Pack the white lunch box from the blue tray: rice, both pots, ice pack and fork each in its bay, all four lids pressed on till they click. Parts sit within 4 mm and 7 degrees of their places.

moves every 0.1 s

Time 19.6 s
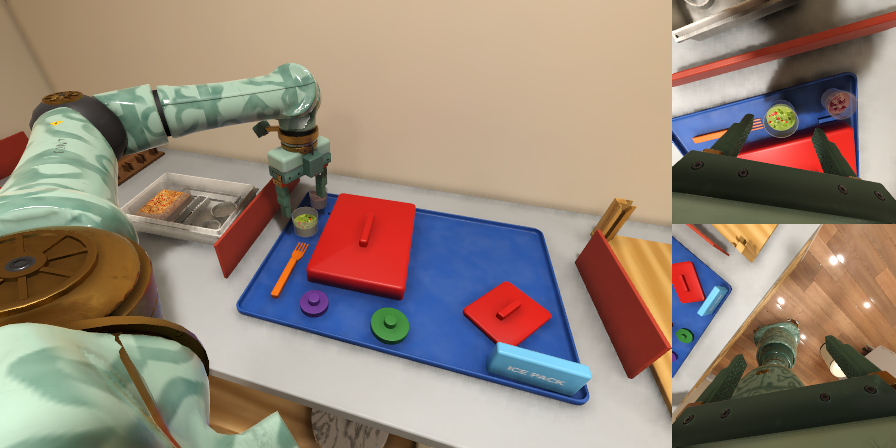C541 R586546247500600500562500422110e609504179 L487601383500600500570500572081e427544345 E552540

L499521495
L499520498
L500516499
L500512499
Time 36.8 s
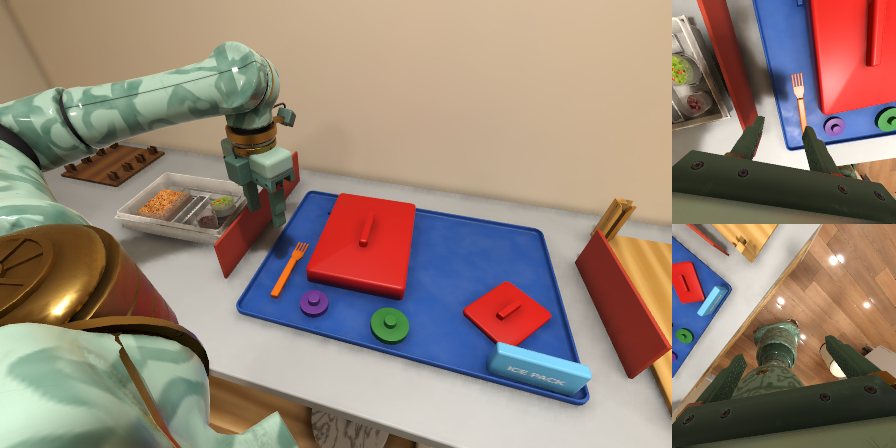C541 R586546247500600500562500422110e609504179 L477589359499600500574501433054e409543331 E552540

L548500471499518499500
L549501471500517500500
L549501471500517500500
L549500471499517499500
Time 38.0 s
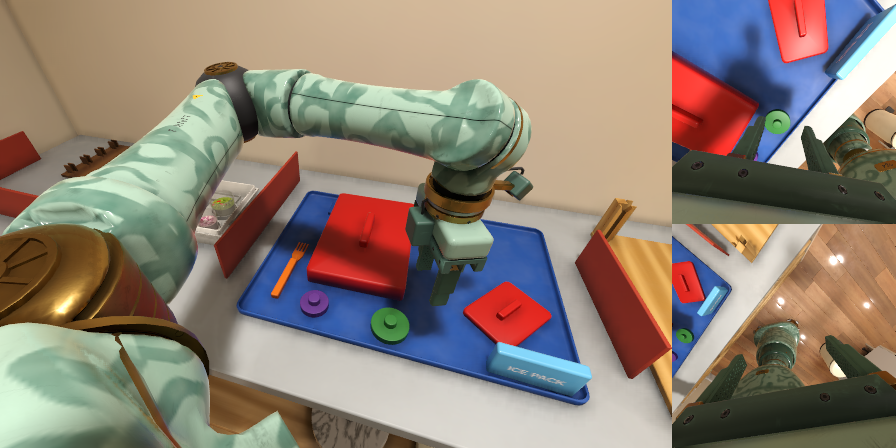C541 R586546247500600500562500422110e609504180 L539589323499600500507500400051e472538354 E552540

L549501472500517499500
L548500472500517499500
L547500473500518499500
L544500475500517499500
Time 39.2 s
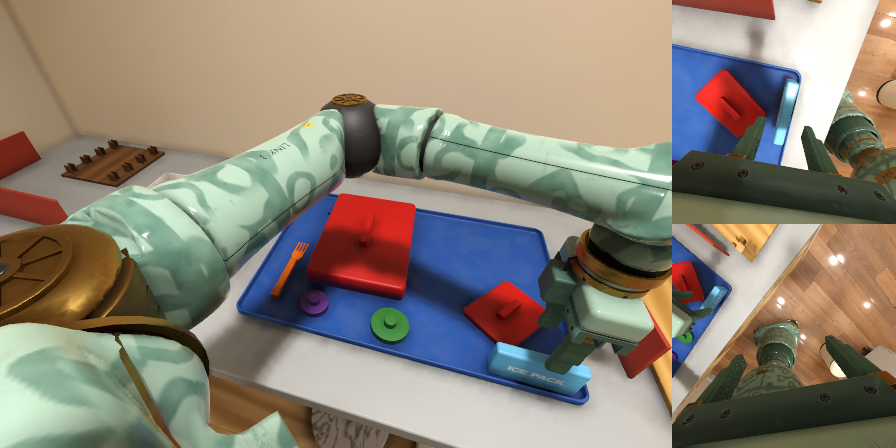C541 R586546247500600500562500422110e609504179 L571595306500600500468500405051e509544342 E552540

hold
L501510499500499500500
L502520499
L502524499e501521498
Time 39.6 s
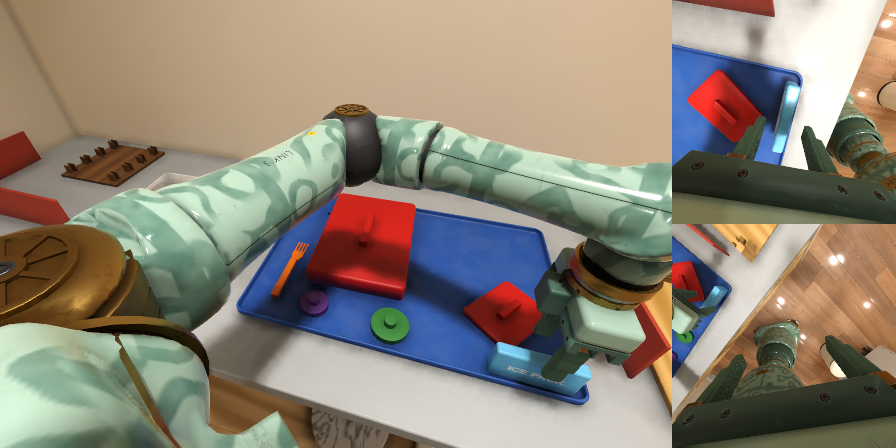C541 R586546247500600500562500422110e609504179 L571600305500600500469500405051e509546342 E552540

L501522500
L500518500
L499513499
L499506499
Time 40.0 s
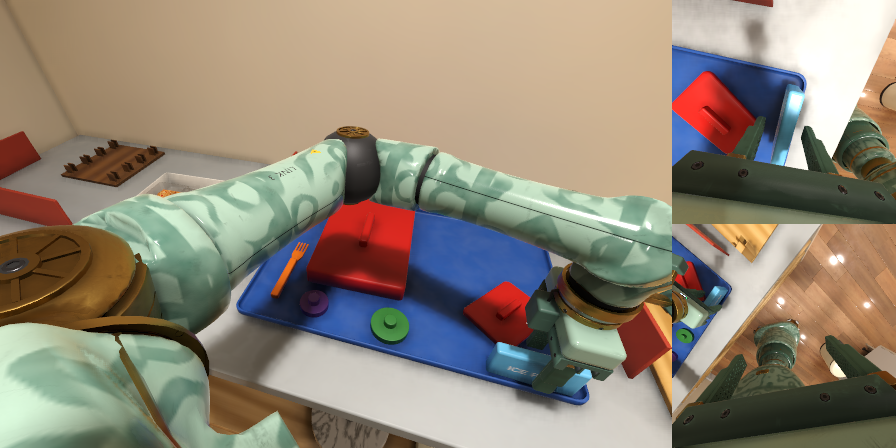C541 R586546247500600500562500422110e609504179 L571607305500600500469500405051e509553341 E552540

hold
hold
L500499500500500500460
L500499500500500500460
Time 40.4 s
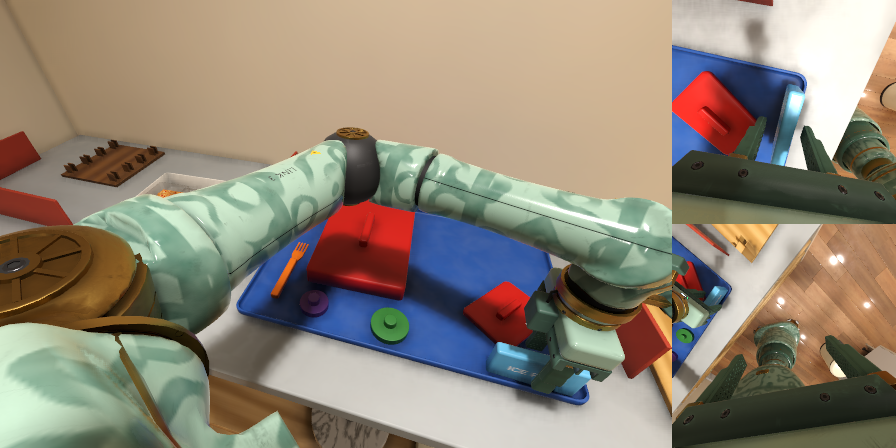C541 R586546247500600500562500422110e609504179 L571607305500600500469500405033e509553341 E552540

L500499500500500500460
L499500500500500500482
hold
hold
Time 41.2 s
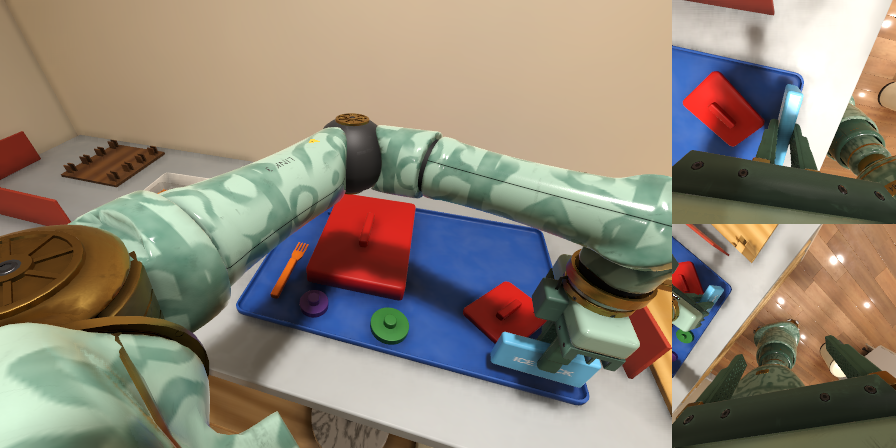C541 R586546247500600500562500422110e609504179 L571599305500600500469500405017e509549341 E552540

L499455500
L497454501
L493457504
L484470509500495500500
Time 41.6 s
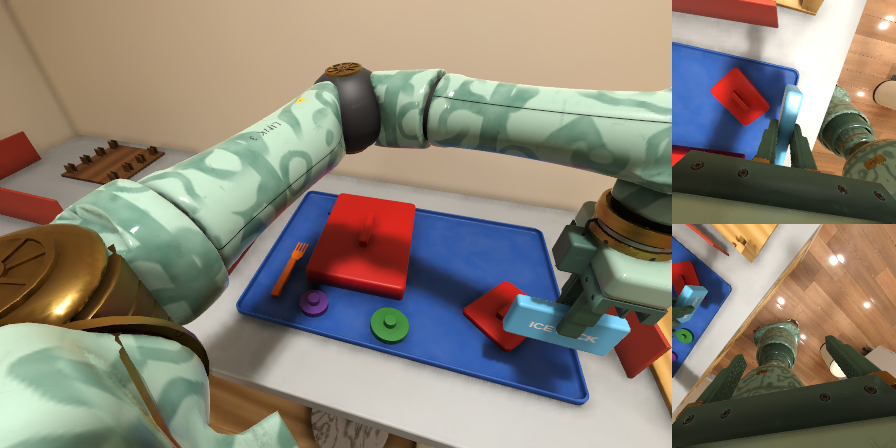C541 R586546247500600500562500422110e609504180 L569581307500600500470500405017e508536342 E552540

L474484515500491500500
L464495521500488501500e465497518
L456499526500486501500
L452500528499485501500
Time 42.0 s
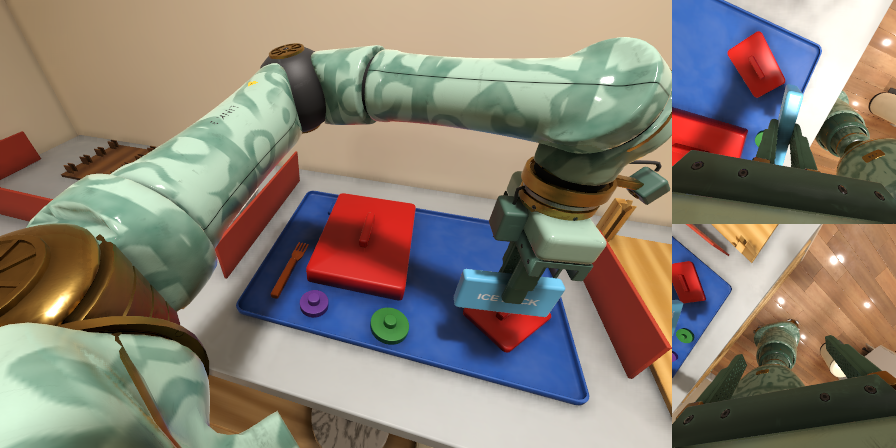C541 R586546247500600500562500422110e609504179 L553579316501600500488500401017e493533349 E552540

L452500528499485501500
L452500528500484501500
L452500528501484501500
L453501528500485501500
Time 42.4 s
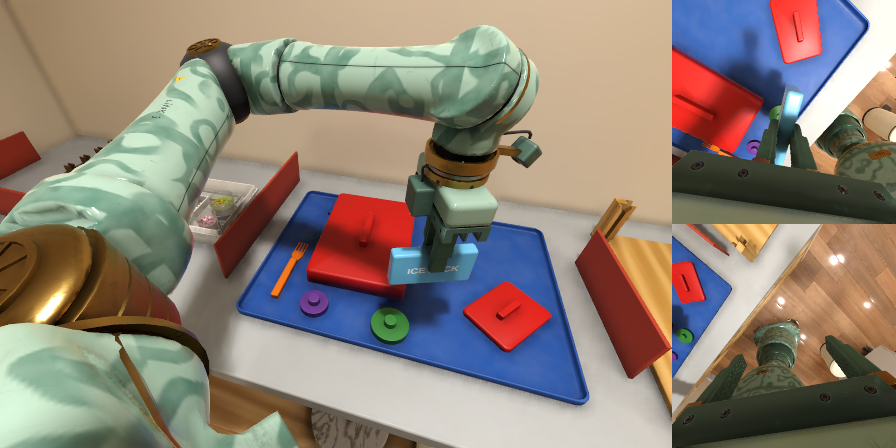C541 R586546247500600500562500422110e609504179 L533579327501600500511500401017e469532354 E552540

L452501529500485501500
L452500528500485501500
L453500528500485501500
L453500529500485501500
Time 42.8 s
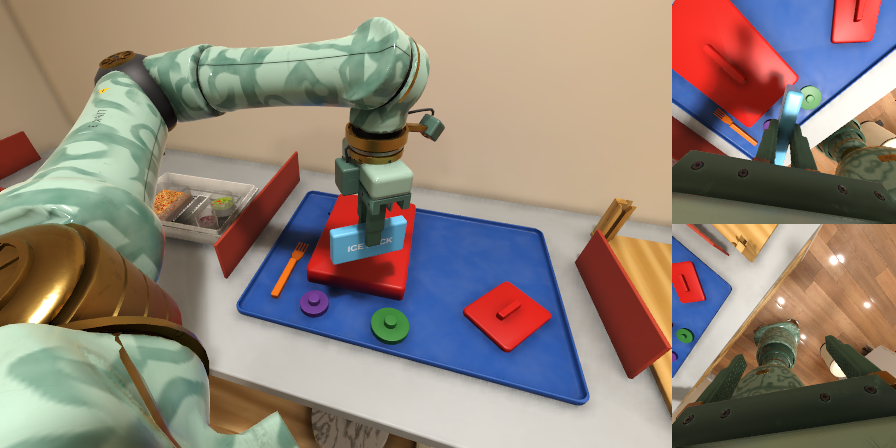C541 R586546247500600500562500422110e609504179 L513580339501600499532499405017e445535352 E552540

L452501529500485501500
L452501528501485501500
L452500528501485501500
L452500529500485501500
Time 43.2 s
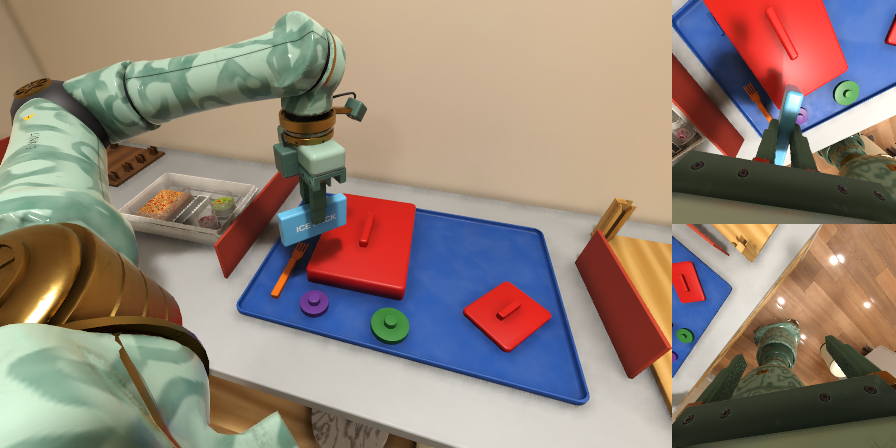C541 R586546247500600500562500422110e609504179 L493580351500600500552499415017e425540343 E552540

L453500529500485500500
L452501529501484501500
L451500529501484501500
L452500529500485501500
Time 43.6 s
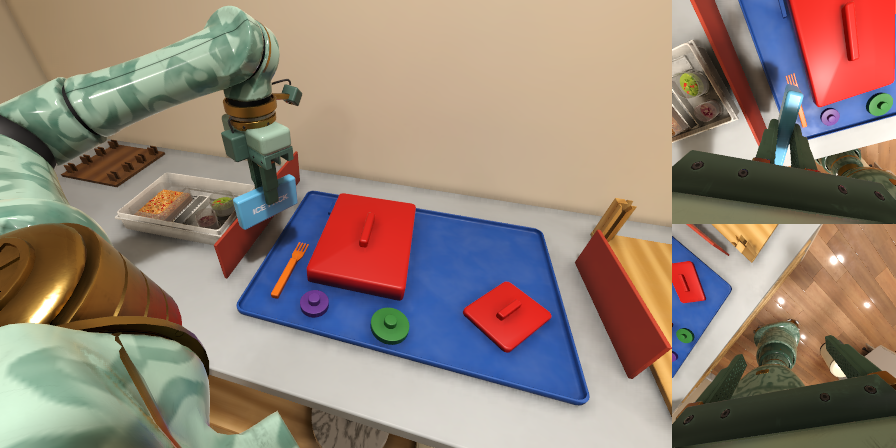C541 R586546247500600500562500422110e609504179 L473580363501600499570499428017e412544333 E552540

L453501529500485501500e482509483
L452501529501485501500
L451500529501485501500
L451500529501485501500
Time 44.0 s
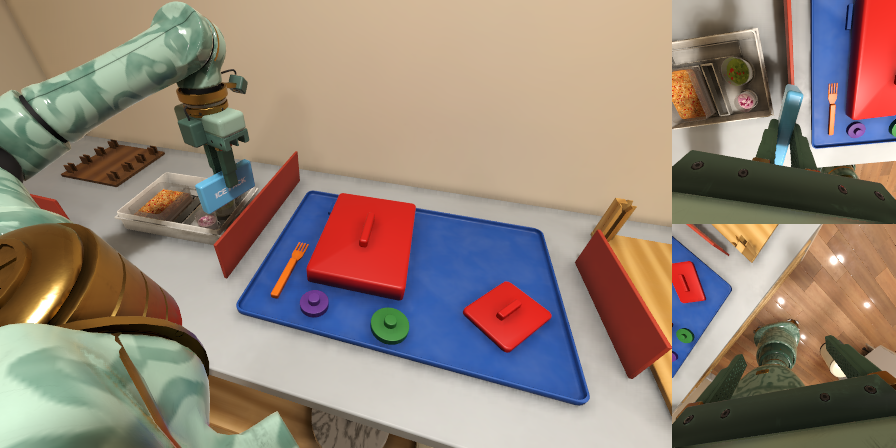C541 R586546247500600500562500422110e609504179 L453580375501600499584499445017e405547326 E552540

L452500529501485501500e494505493
L452500529501484501500e498505497
L453500528500484501500e500503500
L459500524500484501500
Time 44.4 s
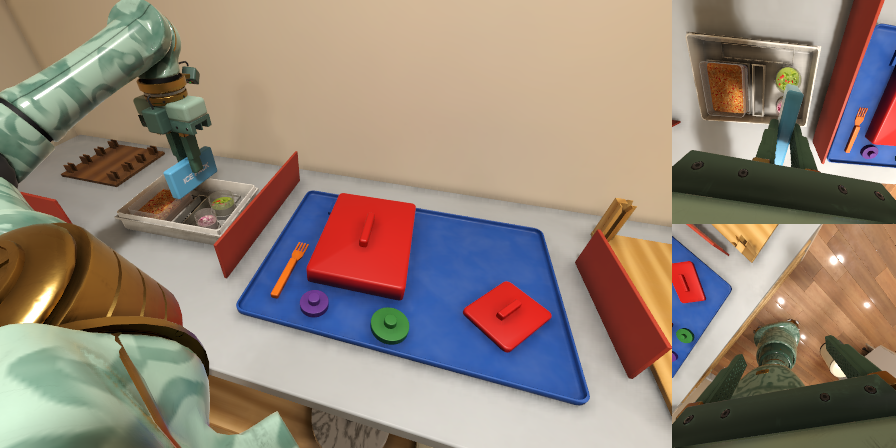C541 R586545247500600500562500422110e609504179 L434580386501600499594499465017e404548324 E552540

L468502519501485501500
L473511515501491501500
L477519513501497501500
Re500500500 L485523509e501510499
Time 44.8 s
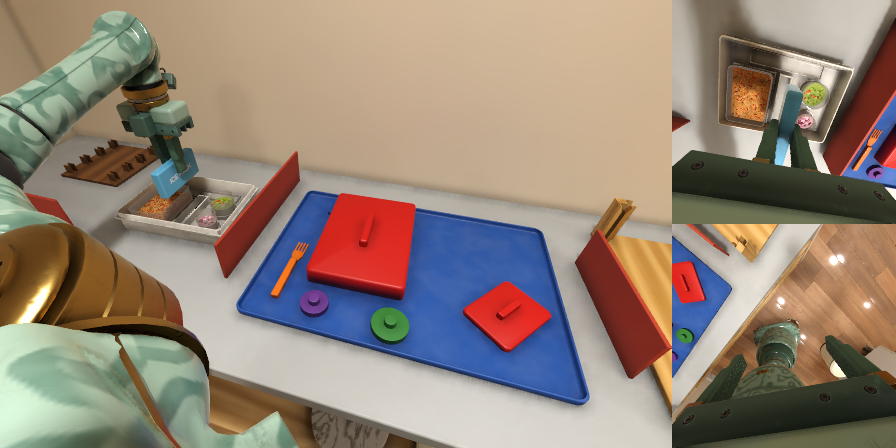C541 R586546247500600500562500422110e609504179 L423586392501600499597499476017e405549325 E552540

L493521504e500510498
L498512501
hold
hold
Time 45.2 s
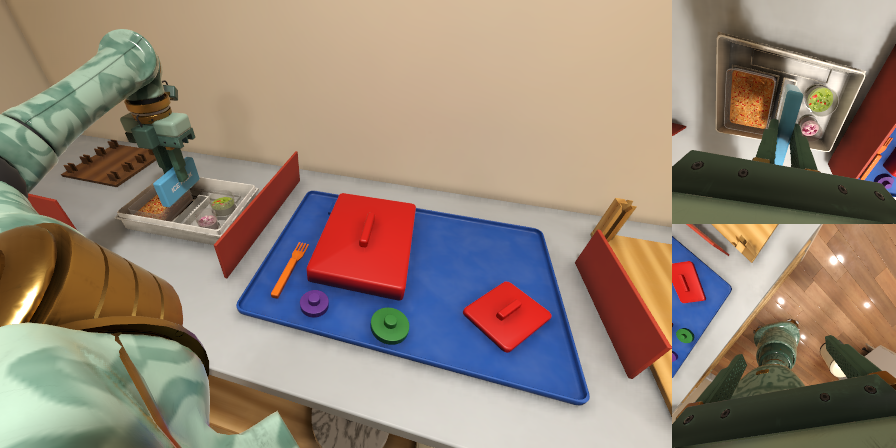C541 R586546247500600500562500422110e609504179 L423591393500600500597500476017e405552325 E552540

hold
L500508499
L500516499500499500500
L500519500
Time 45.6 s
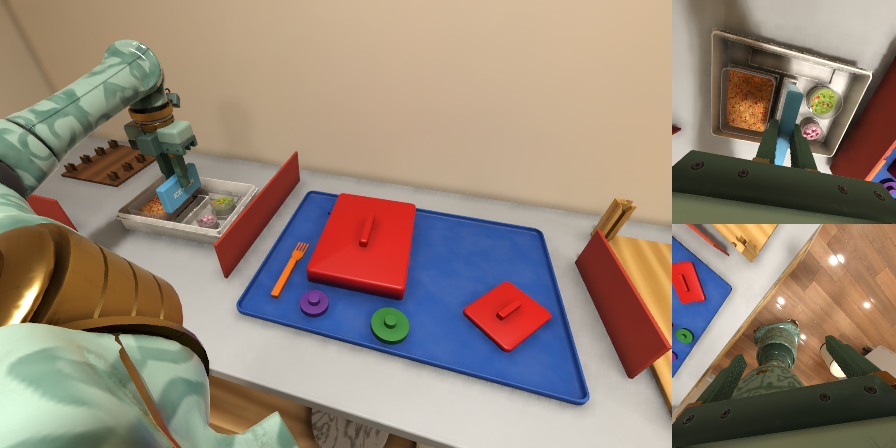C541 R586546247500600500562500422110e609504179 L423595393500600500597500476017e404552324 E552540

L500519500
L500515500
L499511500e500508497
L499508499e500507498
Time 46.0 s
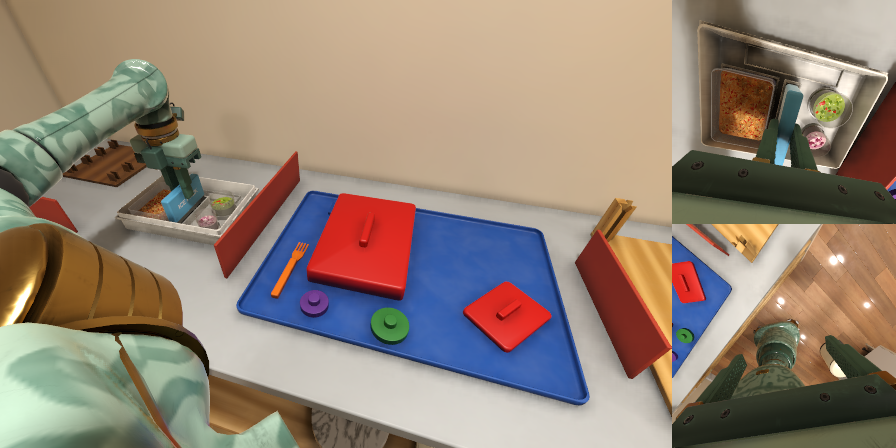C541 R586546247500600500562500422110e609504179 L422602393500600500597500477017e404554324 E552540

L500507499
L500507500
L500507500
L500507500
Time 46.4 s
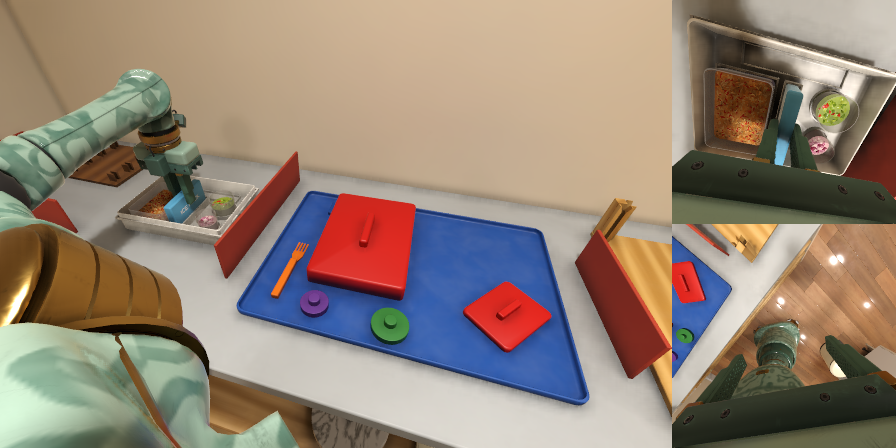C541 R586546247500600500562500422110e609504179 L423605393500600500597500476017e404556323 E552540

L500506499
L500503499
hold
hold
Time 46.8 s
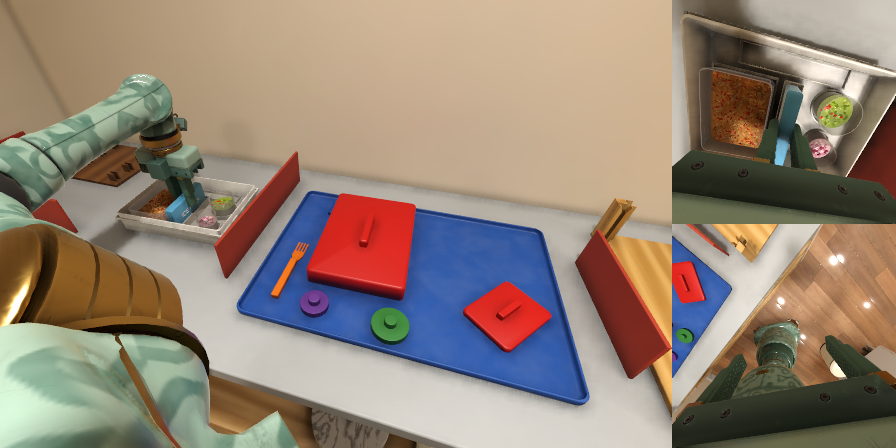C541 R586546247500600500562500422110e609504179 L423607393500600500597500476017e404556323 E552540

L500500500500500500510
L500499500500500500507
hold
hold
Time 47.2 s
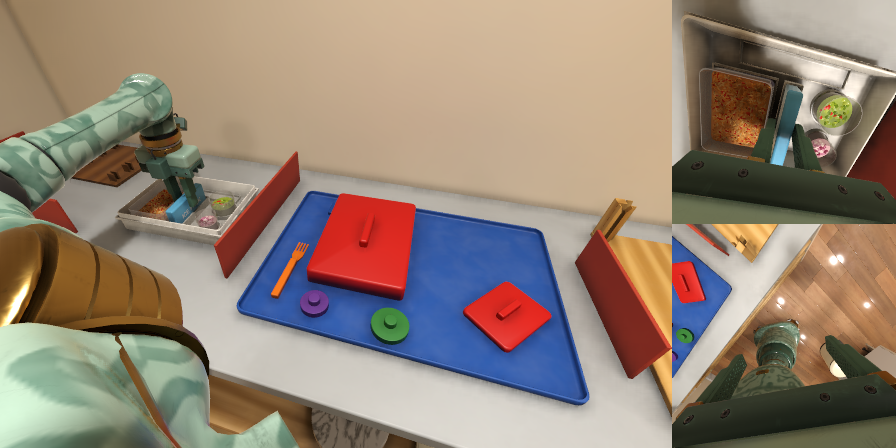C541 R586546247500600500562500422110e609504179 L423607393500600500597500476024e404556323 E552540

hold
hold
hold
hold
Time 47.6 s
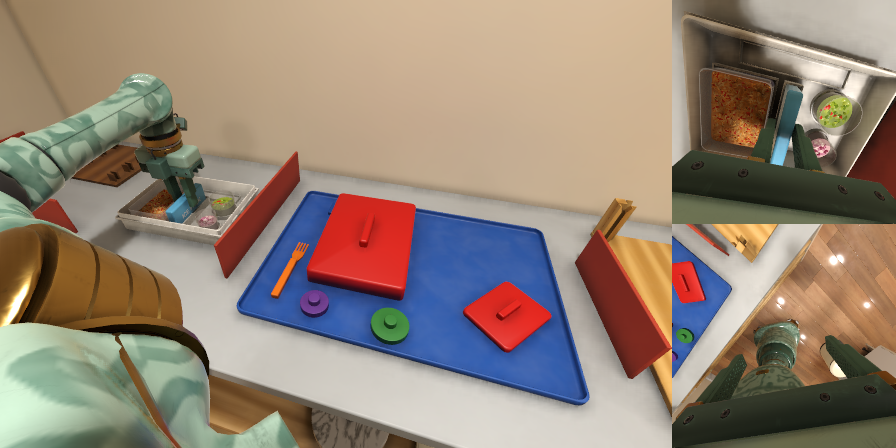C541 R586546247500600500562500422110e609504179 L423607393500600500597500476024e404556323 E552540

L499492500
L500478500
L502465498
L505459495e500491502
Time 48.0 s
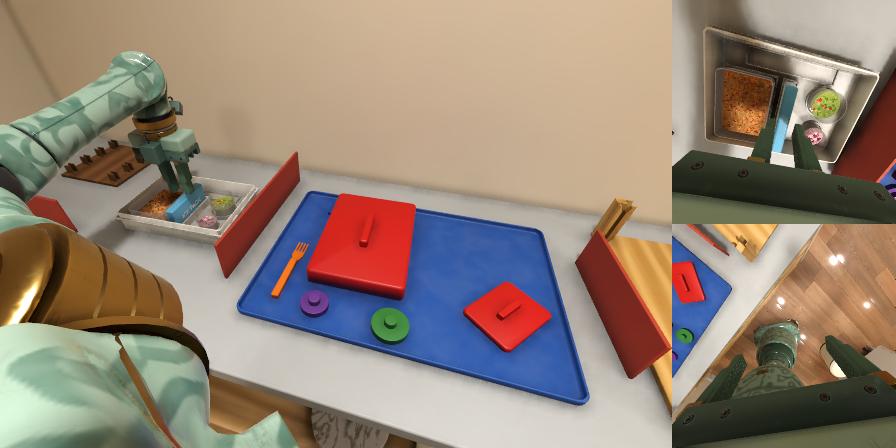C541 R586546247500600500562500422110e609504179 L423596392500600500597500476024e404553324 E552540

L508466492500497500506e500494502
L512480490500491500500
L515492487499486500512
L518498485499483500500
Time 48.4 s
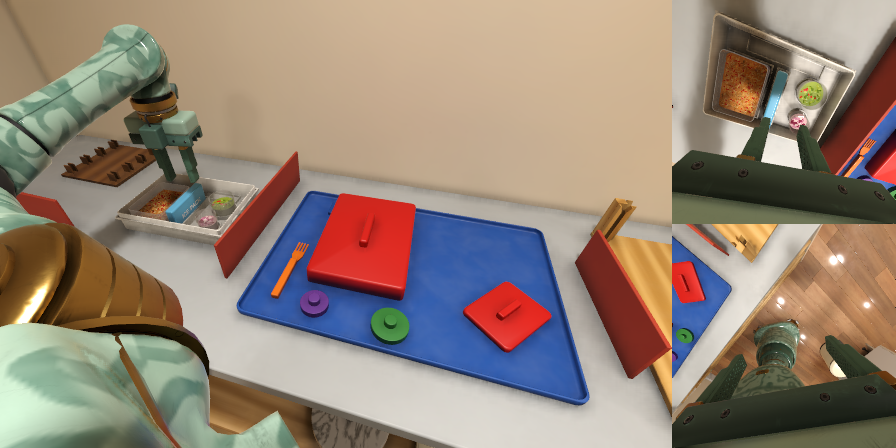C541 R586546247500600500562500422110e609504179 L429588388500600500600500491038e403551323 E552540

L521500483499482500508
L523500481499481500500
L524500480499481499507e496496495
L525500480499481499500e498498497
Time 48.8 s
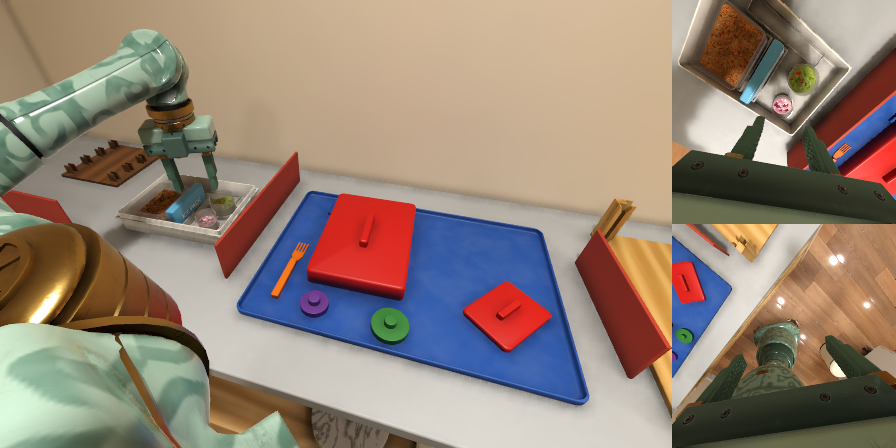C541 R586546247500600500562500422110e609504180 L439589380500600500598500519053e401549321 E552540

L524501480499481500508
L525501480499481500500
L525500480499481499509
L524500480499481499500
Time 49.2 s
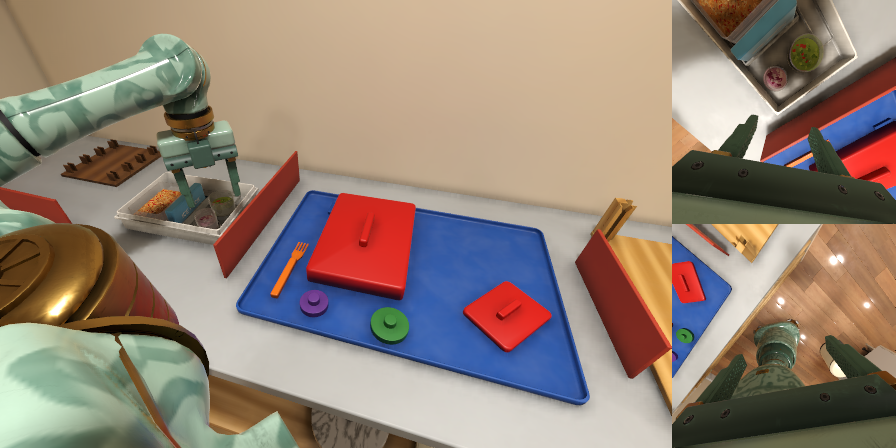C541 R585545247500600500562500422110e609503179 L449589372500600500589500546070e401545320 E552540

L524500480500481500507e502496503
L524500480500481500500e504498505
L525500480499481499508
L525501480499482499500
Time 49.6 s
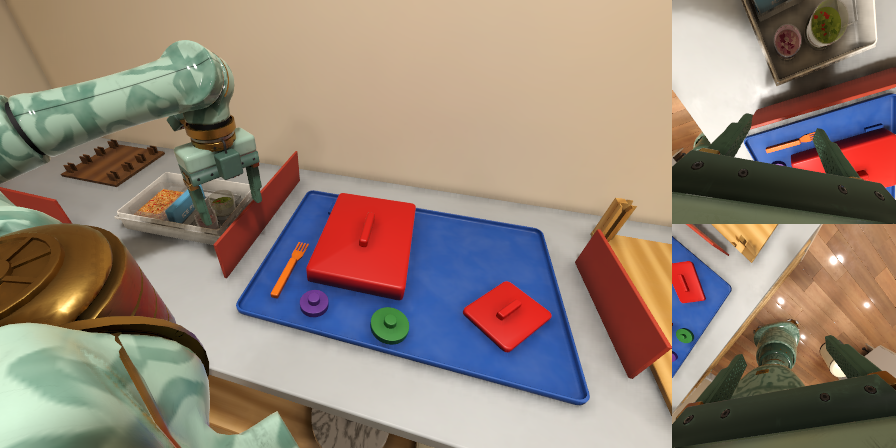C541 R586545247500600500562500422110e609504179 L460589364500600500572500569085e402543321 E552540

L524500481499482500508
L524500481499481500500
L521500483500483500508
L515500487500488500500
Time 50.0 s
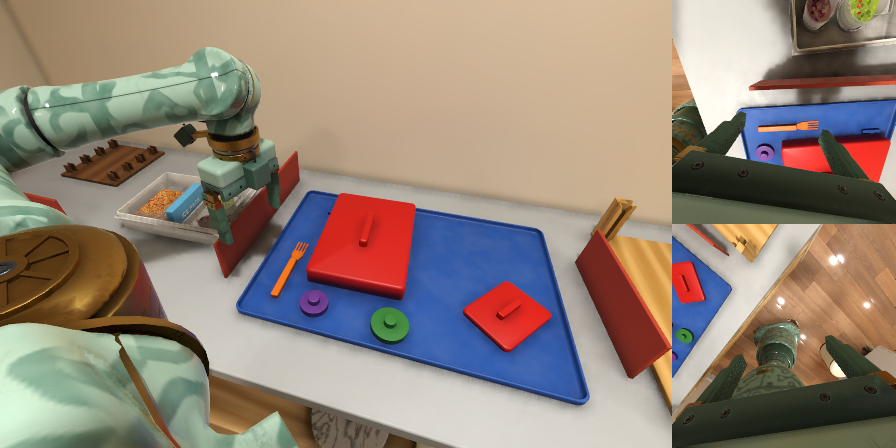C541 R585545247500600500562500422110e609503179 L469589356499600500553500585101e404540325 E552540

L510500491500491499500
L509500492499492499500e502486502
L509500492499492500508e504471502
L508500493500491500500e506461500
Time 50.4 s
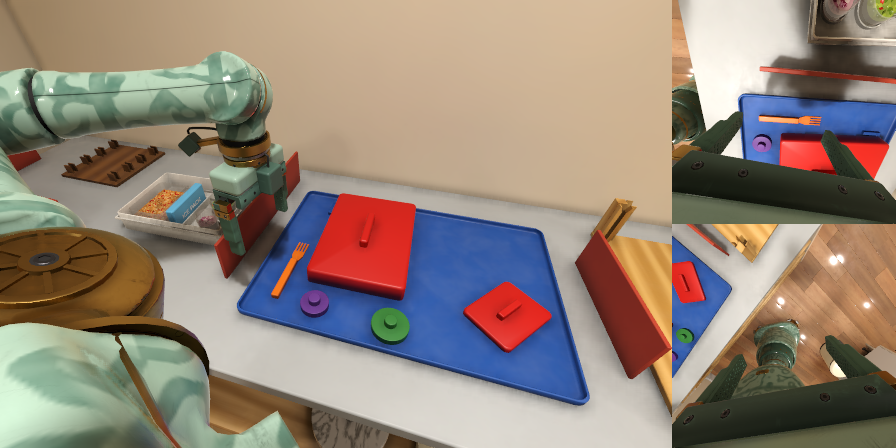C541 R586546247500600500562500422110e609504179 L474590353500600500542500591109e406535327 E552540

L505500496500489500500e508457497
L503500497500488499500e511454495
L508506494500491499500e517458499
L515515488e526460506
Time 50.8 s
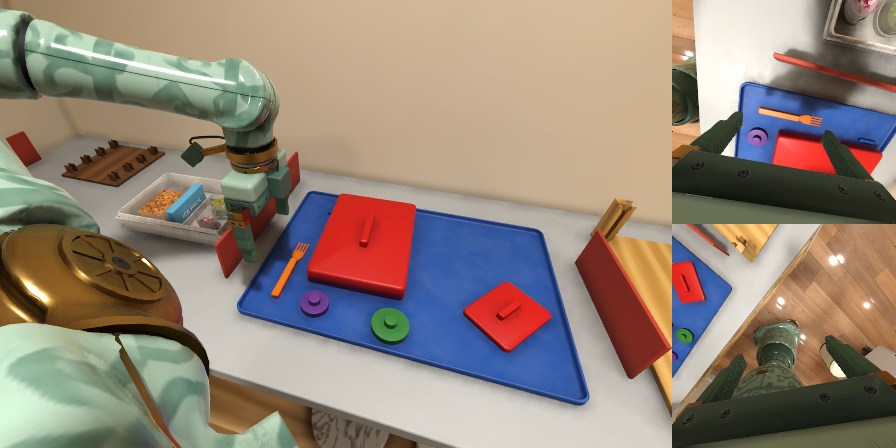C541 R586546247500600500562500422110e609504180 L477592351500600500528500596109e411516326 E552540

L514522488500499500500e526472510
L507523494e518487509
L501516498e508497505
L499507500
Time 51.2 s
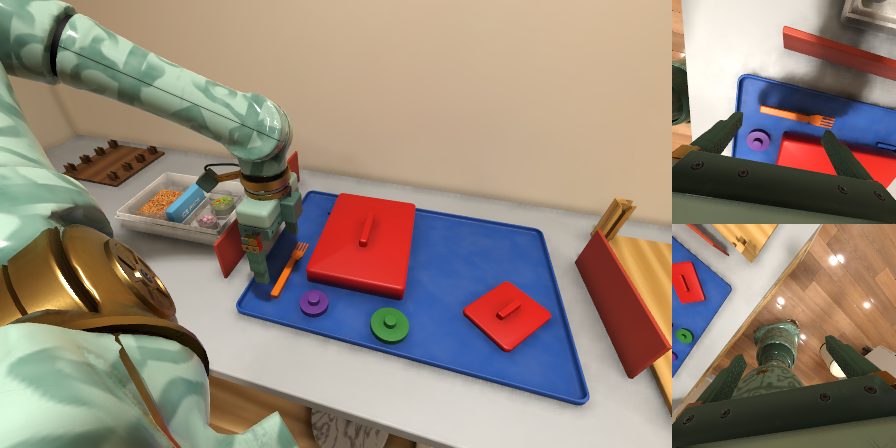C541 R586546247500600500562500422110e609504179 L480600348500600500528500596109e419509330 E552540

hold
hold
L500501500
L500508500e504500503
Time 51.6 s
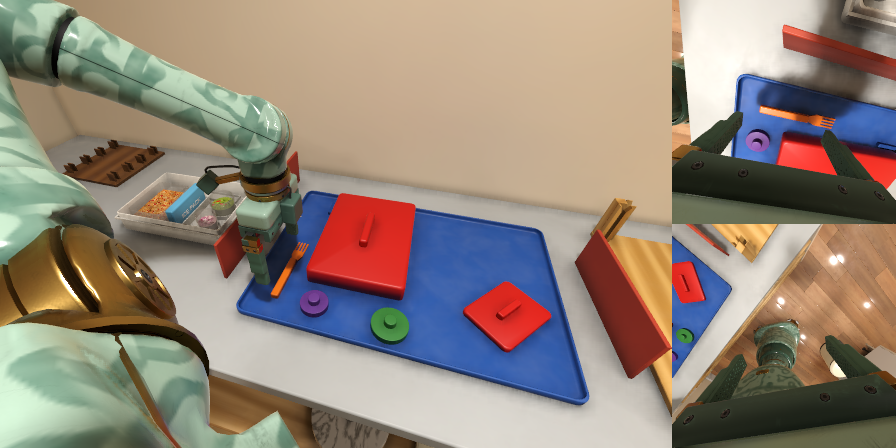C541 R586546247500600500562500422110e609504179 L480600348500600500528500596109e419510330 E552540

L500516500e509499507
L500521500e512499509
L500521500e514498510
L500519500e515497509
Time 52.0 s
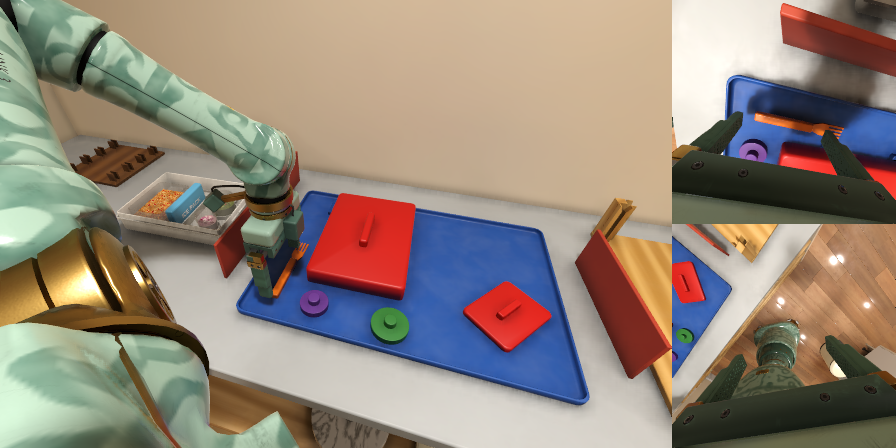C541 R586546247500600500562500422110e609504179 L480609348500600500528500596109e424509334 E552540

L500516500e515496508
L500513500e512496506
L500509500e510497505
L500505500e507498503
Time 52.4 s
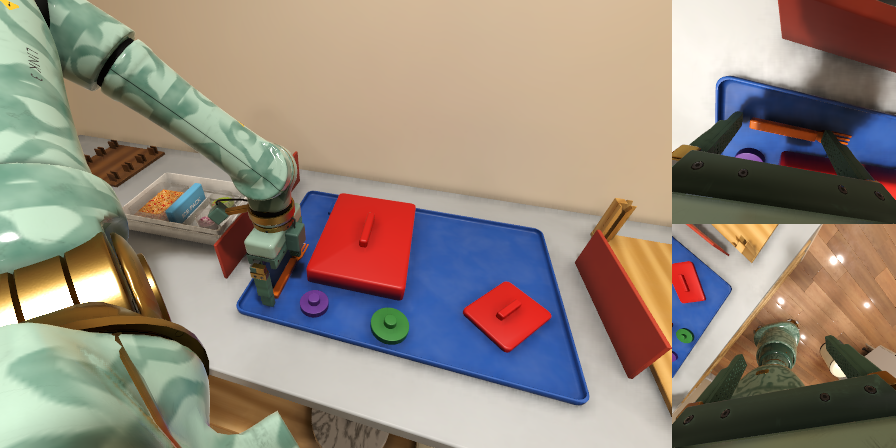C541 R586546247500600500562500422110e609504179 L480614349500600500529500596109e430508337 E552540

Le503499501
L499501499500499500500
hold
hold
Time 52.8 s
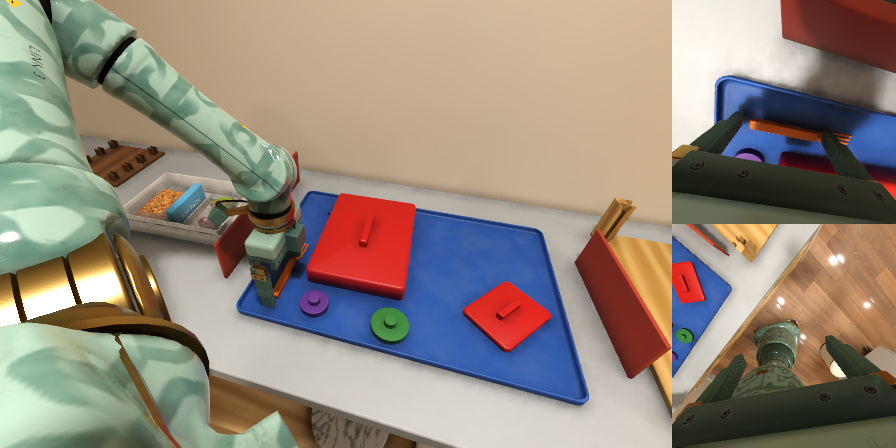C541 R586546247500600500562500422110e609504180 L480614349500600501528499596109e431508337 E552540

L499501500499500500460
L499500500499500500460
L499501499499500500460
L500501499500500500490
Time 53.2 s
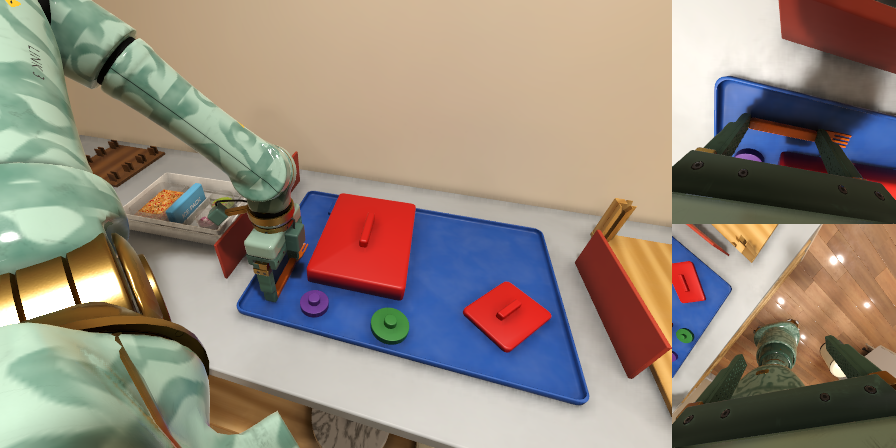C541 R586546247500600500562500422110e609504180 L480614349500600501528499596090e431508337 E552540

L500501499499500500490
L499501499499500500490
L499498499
L499486500
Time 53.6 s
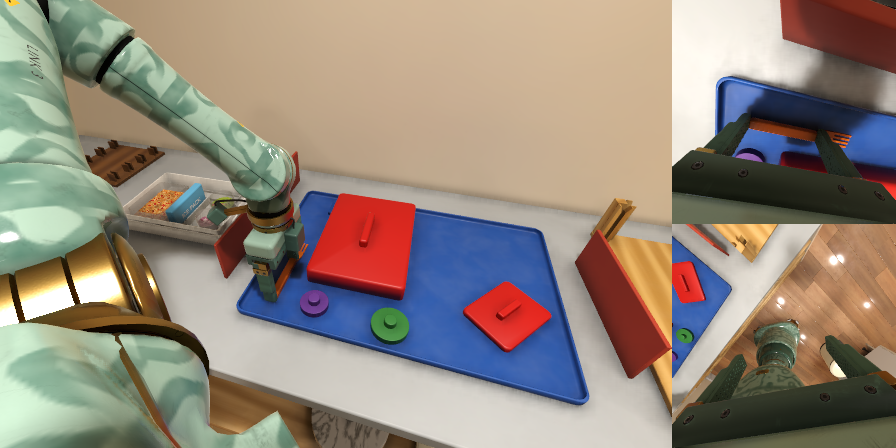C541 R586546247500600500562500422110e609504179 L480614348500600500528500596090e431507337 E552540

L500472500
L500462499
L500457500e492475475
L497455503e489479473
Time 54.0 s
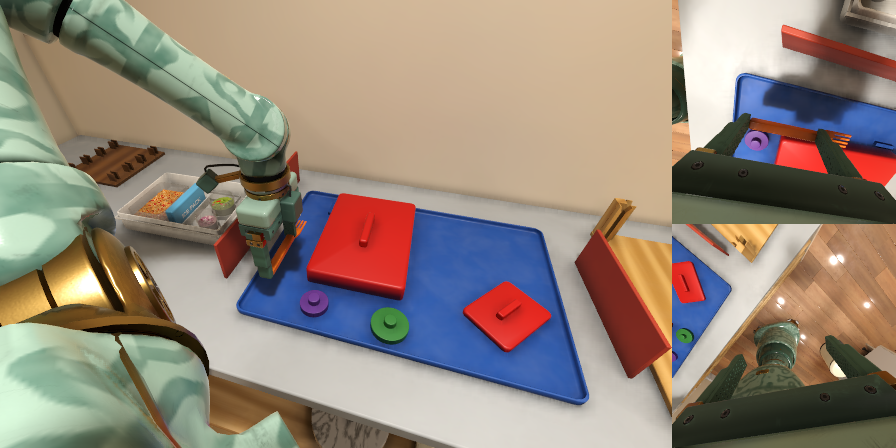C541 R586546247500600500562500422110e609504180 L480597349500600500528500596090e429497328 E552540

L494459506500501500500e489484475
L490472510500506500500e488494484
L487486514500511500500e487505494
L482495521500515500500e485513499
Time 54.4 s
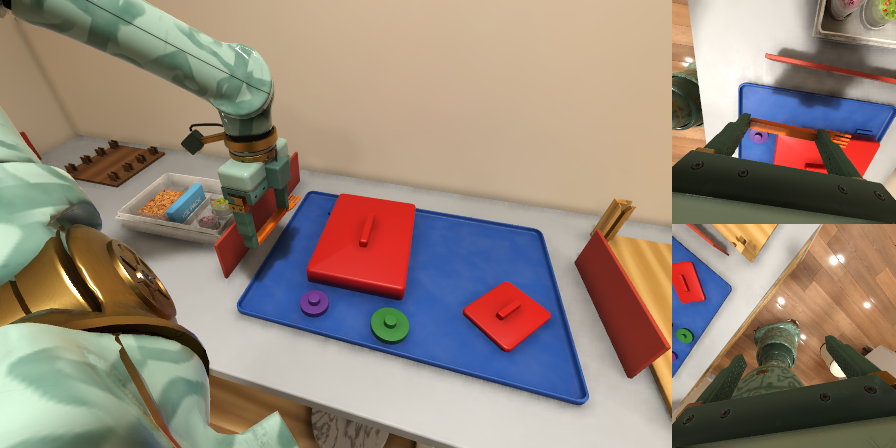C541 R586546247500600500562500422110e609504180 L476587354501600500538500592090e423494321 E552540

L478500525500518501500
L475501527501519501500
L475500528501519500500
L474500528501519500500
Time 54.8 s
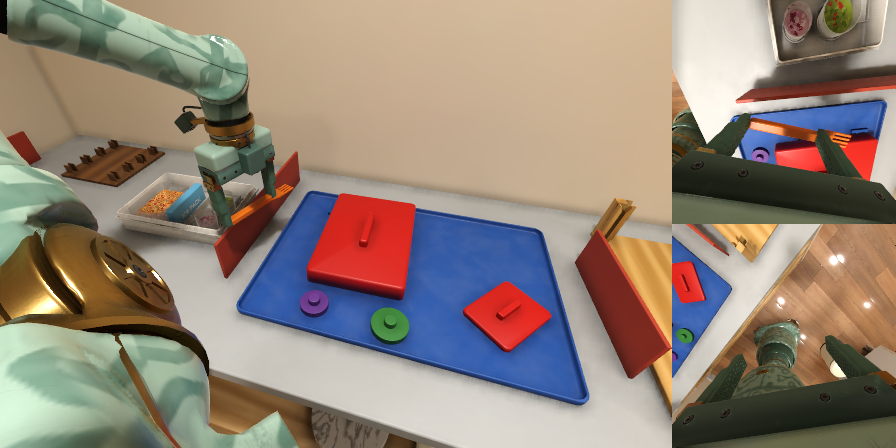C541 R586546247500600500562500422110e609504179 L465587365501600500562500578090e417501321 E552540

L474500528501519501500
L475501528501518501500
L475501528501518500500
L475500528501518500500e493519506
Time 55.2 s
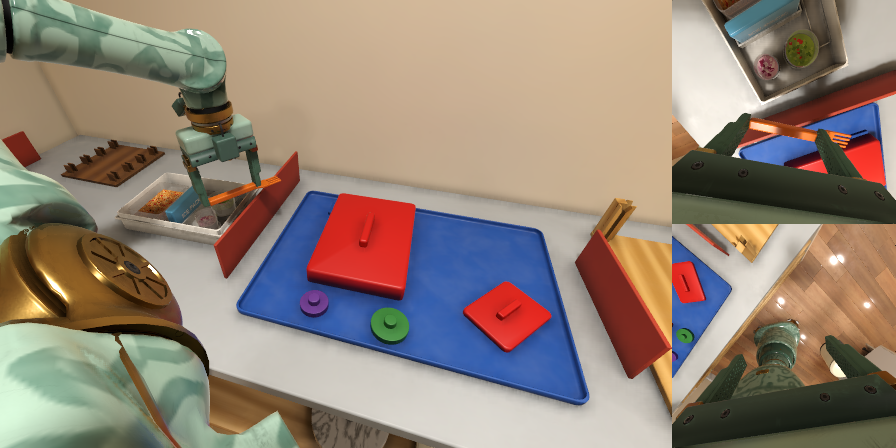C541 R586546247500600500562500422110e609504179 L454588377501600499581500558090e413508323 E552540

L474500528501519501500e494520507
L474501528501519501500
L475501528501519501500
L475500528501518500500
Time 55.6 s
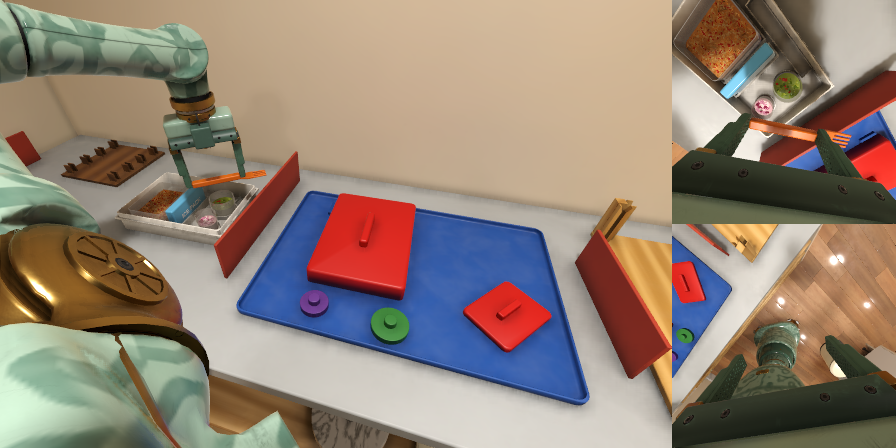C541 R586546247500600500562500422110e609504179 L443588389500600499594500533090e411516326 E552540

L474500527501518500500
L474500528501518501500
L475500529501518501500
L475501529501519501500
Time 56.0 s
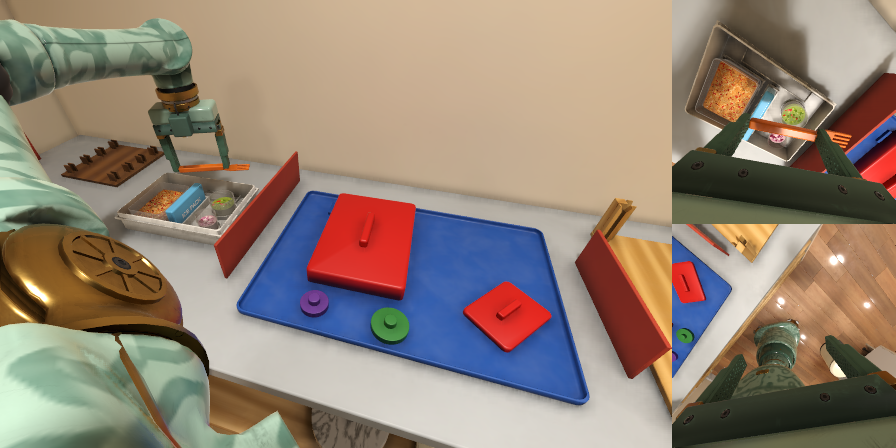C541 R586546247500600500562500422110e609504179 L433588401501600499600499507090e413524331 E552540

L476500527501519501500
L481500522501519501500
L485501517501517501500
L485504517502513501500
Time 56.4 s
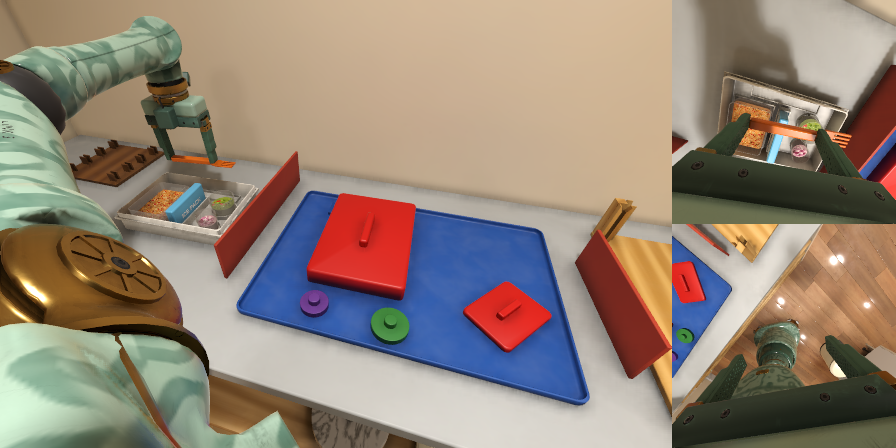C541 R586546247500600500562500422110e609504179 L425588410500600499598500480090e417534337 E552540

L485510517501507500500
L489516512500503500500
L494519507
L497512503
